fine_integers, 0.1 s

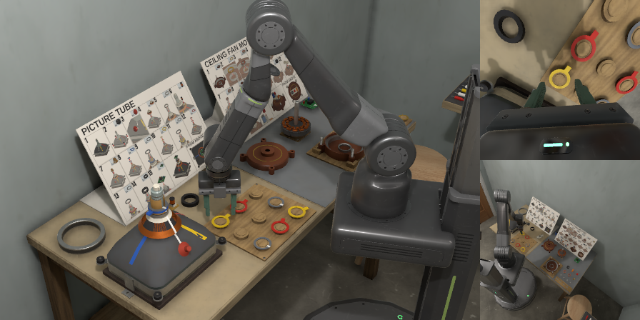R 478 30 52, -1 0 -100, -97 -25 1, 59. Base. Camera 152 1361 1198, 16 -80 -58, -98 -20 0
47840,3036,5160,24784,-19256,-123,5852,0,0,0

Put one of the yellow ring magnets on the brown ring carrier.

47808,3037,4302,24785,-19257,60,5852,11,-3,-4
